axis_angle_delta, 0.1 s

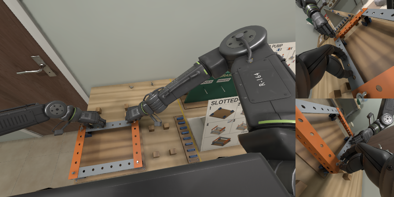R 374 24 116, 23 6 -97, -9 100 4, 9, tips 12 28 104, 20 49 105, 5 50 105, -9 36 47, -18 35 43. L 376 213 97, 0 0 -100, 0 100 0, 40, tips 13 -13 105, 19 -66 104, 6 -66 105, -9 -33 55, -18 -33 50. Base. Head -9 54. Camera 123 -11 645, 58 -9 -81, -15 -99 0

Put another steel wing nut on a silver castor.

right position: 0.1 0.0 -0.6; rotation: -0.42 0.87 -0.25 0.1; gripper: 0.0; thumb: -0.1 0.7 -0.2; index: 0.0 -0.1 0.0; middle: 0.0 -0.7 -0.3; ring: 0.0 -0.1 0.0; little: 0.1 -0.1 0.0
left position: 0.0 0.1 -0.8; rotation: -0.68 0.72 -0.13 0.3; thumb: -0.1 -0.1 0.0; index: 0.0 0.0 0.1; middle: 0.1 -0.2 0.1; ring: 0.0 0.0 0.0; little: 0.0 0.0 -0.1
base: 0.0 0.0 0.0
